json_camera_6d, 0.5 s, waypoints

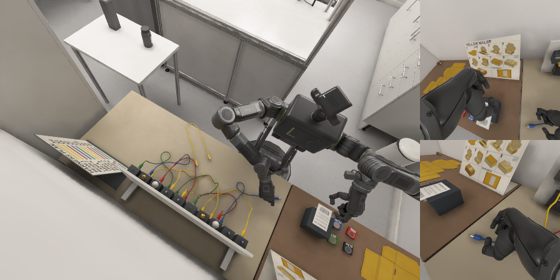R 343 306 1065, 44 45 77, -13 89 -45, 12, tips 17 28 107, 17 66 108, 6 44 74, -10 41 66, -22 39 60. L 491 275 792, -36 43 83, -7 -90 43, 12, tips 17 -28 107, 17 -66 108, 6 -43 74, -10 -40 66, -21 -39 59. Base. Camera 1105, 9 -44 -89
{"right": {"position": [0.343, 0.306, 1.065], "rotation": [0.886, -0.099, -0.452, -0.128, 0.886, -0.445], "gripper": 0.012, "thumb": [0.017, 0.028, 0.107], "index": [0.017, 0.066, 0.108], "middle": [0.006, 0.044, 0.074], "ring": [-0.010, 0.041, 0.066], "little": [-0.022, 0.039, 0.060]}, "left": {"position": [0.491, 0.275, 0.792], "rotation": [-0.929, -0.095, -0.357, -0.074, -0.899, 0.432], "gripper": 0.012, "thumb": [0.017, -0.028, 0.107], "index": [0.017, -0.066, 0.108], "middle": [0.006, -0.043, 0.074], "ring": [-0.010, -0.040, 0.066], "little": [-0.021, -0.039, 0.059]}, "base": [0.000, 0.000, 0.000]}

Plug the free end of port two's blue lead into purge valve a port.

{"right": {"position": [0.372, 0.335, 1.113], "rotation": [0.889, -0.127, -0.440, -0.093, 0.891, -0.444], "gripper": 0.012, "thumb": [0.018, 0.028, 0.107], "index": [0.017, 0.067, 0.108], "middle": [0.006, 0.044, 0.074], "ring": [-0.010, 0.041, 0.066], "little": [-0.022, 0.040, 0.059]}, "left": {"position": [0.492, 0.276, 0.792], "rotation": [-0.929, -0.095, -0.357, -0.074, -0.899, 0.433], "gripper": 0.012, "thumb": [0.017, -0.028, 0.107], "index": [0.017, -0.066, 0.108], "middle": [0.006, -0.044, 0.073], "ring": [-0.010, -0.040, 0.065], "little": [-0.021, -0.039, 0.059]}, "base": [0.000, 0.000, 0.000]}
